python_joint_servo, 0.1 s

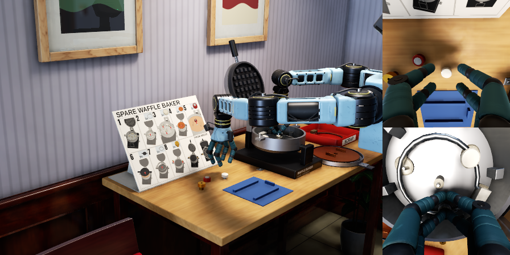R joints 90 16 -91 75 -90 89 -142, 523 -34 129, 1 0 -100, 93 37 1, 0, tips 18 -6 130, 19 7 130, -19 6 130, -19 -7 130. L joints 86 45 -95 76 -91 82 -61, 556 281 70, 0 0 -100, -3 -100 0, 35, tips 19 26 131, 19 -26 131, -19 -26 131, -19 26 131. Torso joints 662. Base. Camera -495 1502 664, 68 -68 -28, -71 -71 1
right.servo_j([1.579, 0.273, -1.584, 1.313, -1.570, 1.557, -2.477])
right.gripper.move(0.000)
right.move_thumb(0.018, -0.006, 0.130)
right.move_index(0.019, 0.007, 0.130)
right.move_middle(-0.019, 0.006, 0.130)
right.move_ring(-0.019, -0.007, 0.130)
left.servo_j([1.505, 0.787, -1.656, 1.322, -1.580, 1.434, -1.061])
left.gripper.move(0.035)
left.move_thumb(0.019, 0.026, 0.131)
left.move_index(0.019, -0.026, 0.131)
left.move_middle(-0.019, -0.026, 0.131)
left.move_ring(-0.019, 0.026, 0.131)
torso.move(0.662)
base.move(0.000, 0.000, 0.000)

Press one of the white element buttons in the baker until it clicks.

right.servo_j([1.562, 0.270, -1.592, 1.298, -1.574, 1.542, -2.489])
right.move_thumb(0.018, -0.004, 0.130)
right.move_index(0.019, 0.003, 0.129)
right.move_middle(-0.019, 0.003, 0.129)
right.move_ring(-0.019, -0.004, 0.129)
left.servo_j([1.497, 0.783, -1.656, 1.312, -1.583, 1.421, -1.046])
